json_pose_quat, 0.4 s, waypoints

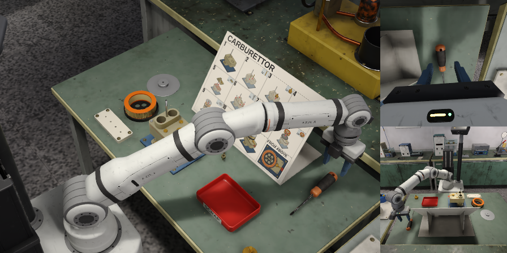R 707 -301 103, -2 1 -100, 12 -99 -1, 50. Base. Camera -184 -829 1292, 40 55 -73, 81 -58 0
{"arm": {"position": [0.707, -0.301, 0.103], "rotation": [0.004, -0.998, -0.061, 0.008], "gripper": 0.050}, "base": [0.000, 0.000, 0.000]}

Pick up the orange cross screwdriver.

{"arm": {"position": [0.722, -0.287, 0.051], "rotation": [0.002, -0.998, -0.061, 0.006]}}
